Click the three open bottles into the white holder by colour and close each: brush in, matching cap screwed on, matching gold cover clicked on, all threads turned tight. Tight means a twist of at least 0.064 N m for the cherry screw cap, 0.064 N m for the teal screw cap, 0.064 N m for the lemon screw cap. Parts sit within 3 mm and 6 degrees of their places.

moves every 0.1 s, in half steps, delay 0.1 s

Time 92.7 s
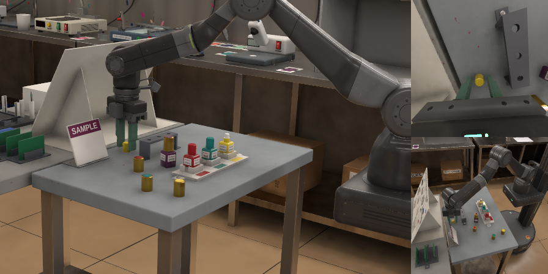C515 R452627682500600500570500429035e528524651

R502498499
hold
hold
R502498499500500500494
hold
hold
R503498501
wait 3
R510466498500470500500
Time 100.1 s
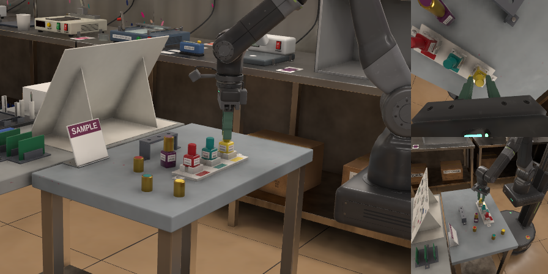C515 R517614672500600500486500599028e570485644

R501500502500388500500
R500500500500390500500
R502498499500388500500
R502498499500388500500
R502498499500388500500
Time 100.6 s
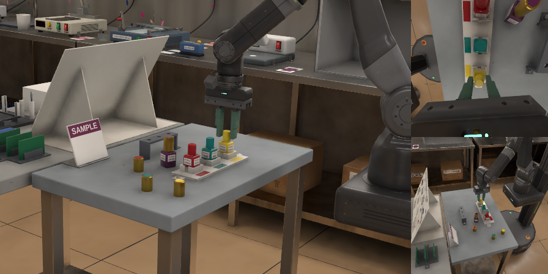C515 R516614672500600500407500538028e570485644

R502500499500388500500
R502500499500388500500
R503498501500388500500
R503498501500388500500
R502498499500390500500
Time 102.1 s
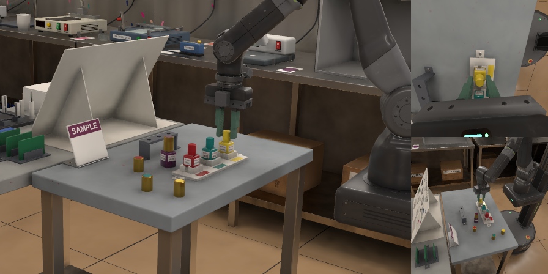C515 R516614672500600500593500462028e570485644

R502500499500388500500
R502498499500388500500
R502498499500390500500
R502498499501390502500
R502500499501398502486
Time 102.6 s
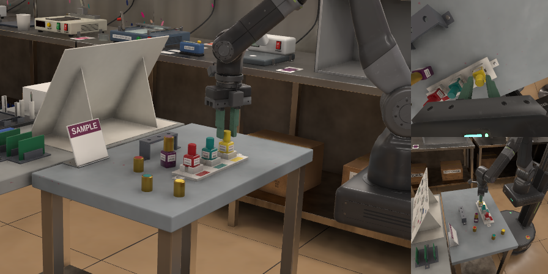C515 R516614672500600500579500561028e570485644

R502500499500436500500
R503500501500474500500
hold
R502498499
hold
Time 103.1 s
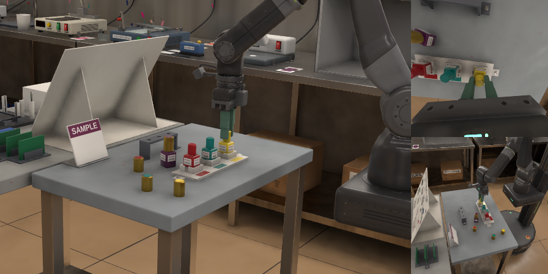C515 R517614672500600500540500592019e570485644

hold
R502498499500500500494
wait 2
R502498499500548500500
R502498499500594500500
R502498499498610501500
R502498499498610501500
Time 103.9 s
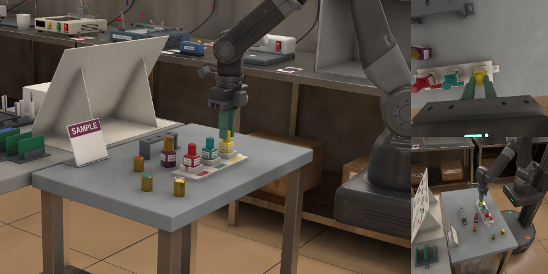C515 R517614672500600500568500573019e570485644

R502498499500612500500
R502498499500612500500
R502498499500612500500
R500498500500612500500
R500498500500612500500
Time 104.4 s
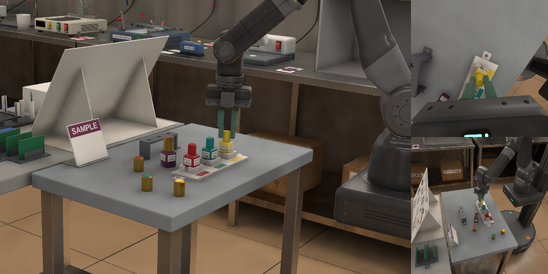C515 R517614672500600500597500478019e570485644

R500498500500612500500
R500498500500612500500
R500498500500612500500
R500498500500612500500
R500498500500612500500
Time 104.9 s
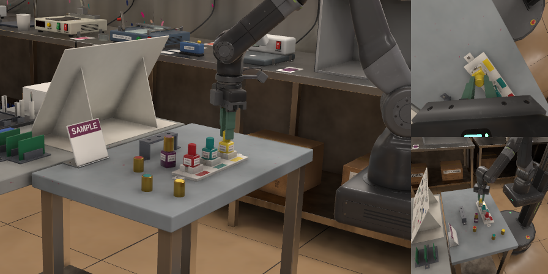C515 R517614672500600500529500404019e570485644

R500498500500612500500
R500498500501612502500
R500498500501612502500
R500498500500610500500
R500498500500610500500
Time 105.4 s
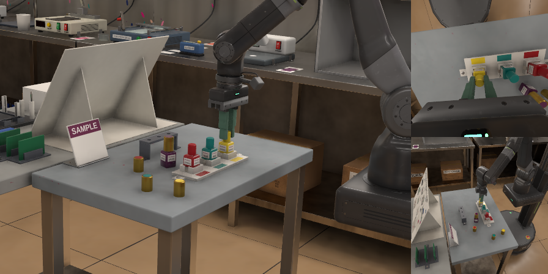C515 R517614672500600500432500427019e570485644

R500500500501612502500
R502500499501612502500
R502498499500612500500
R503498501500612500500
R503500501500612500500
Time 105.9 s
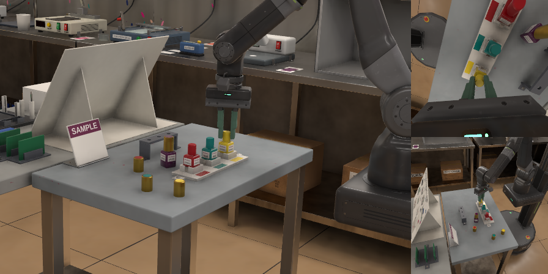C515 R516614672500600500402500522019e570485644

R502500499501612502500
R502500499500612500500
R502500499500610500500
R502498499500602500510
R502498499500566500509
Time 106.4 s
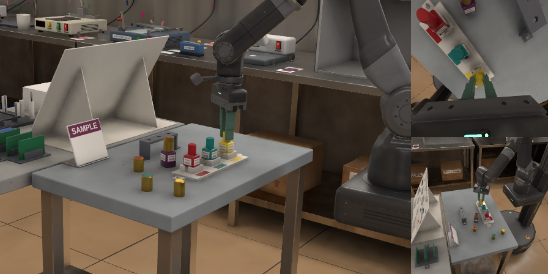C515 R517615672500600500470500595019e570485644

R502498499500526500500
hold
hold
hold
hold
hold
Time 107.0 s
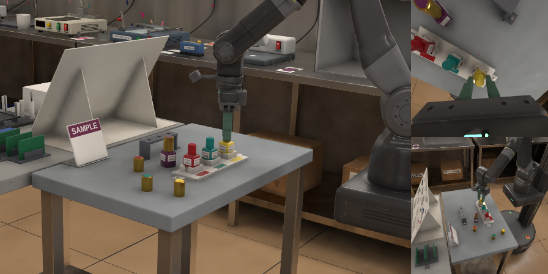C515 R517614672500600500500500600028e570485644

R502500499500454500500
R502500499500406500500
R501500502500390500500
R501498502500388500500
R502498499500388500500
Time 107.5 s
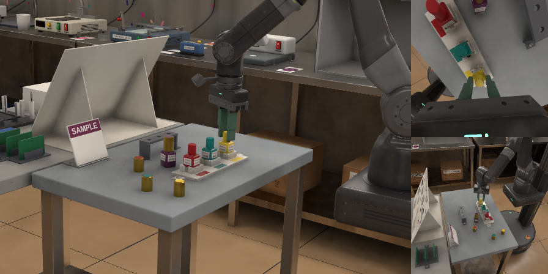C515 R516615672500600500439500579028e570485644

R502498499500388500500
R502498499500388500500
R502498499498388501500
R502500499498390501500
R503500501500398500486
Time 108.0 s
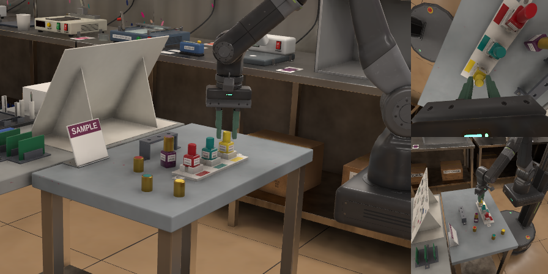C515 R516614672500600500401500487028e570485644

R502500499500436500500
R502498499500476500500
hold
hold
hold
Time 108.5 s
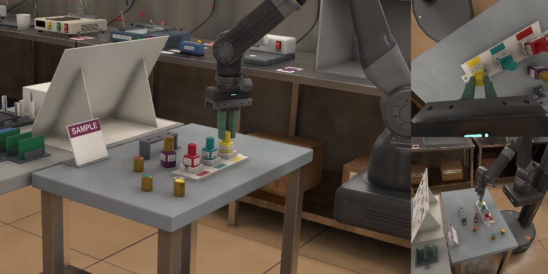C515 R517615672500600500414500450019e570485644

hold
R502498499500500500494
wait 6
R501498497500546500500
R501500497500592500500
R502500499500610500500
R502500499501612502500
